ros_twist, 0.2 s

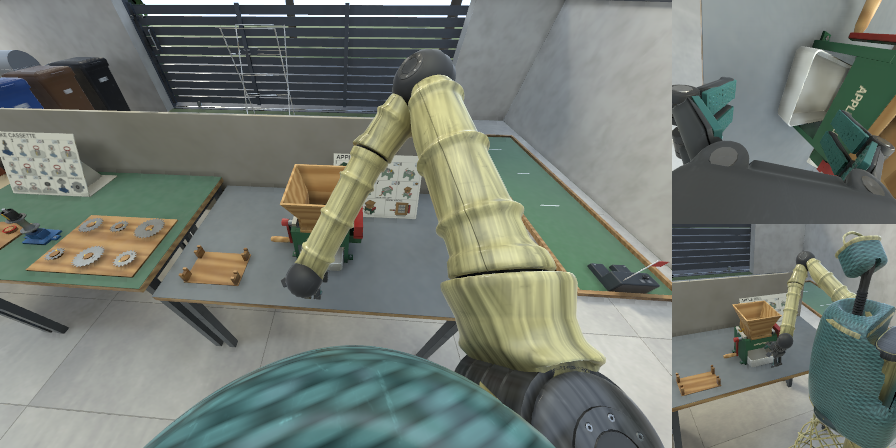R 539 -96 125, 53 -22 -82, 75 -32 58, 112. Base. Head -19 46. Camera 127 -27 791, 66 -23 -72, -32 -95 0

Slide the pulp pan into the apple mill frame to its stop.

finished: true
